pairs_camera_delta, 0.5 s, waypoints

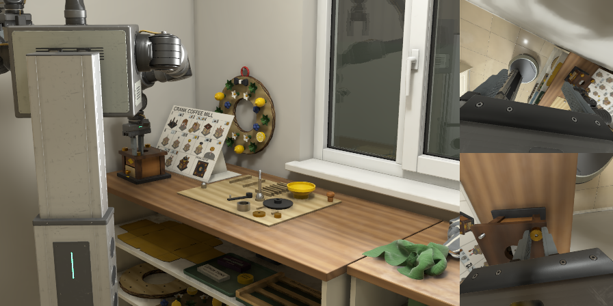R -376 -5 2381, 1 97 23, -67 17 -72, 22. L -774 -385 2120, 0 98 22, 61 -18 78, 110. Base. Camera 666, -1 -97 -23

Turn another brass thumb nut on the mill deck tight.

R: position x=-1 y=-1 z=+1 rotation rx=+0.6 ry=+20.6 rz=+4.8 grip=-7 | L: position x=+0 y=+0 z=+0 | base forward=+0 left=+0 turn_left=+0.0
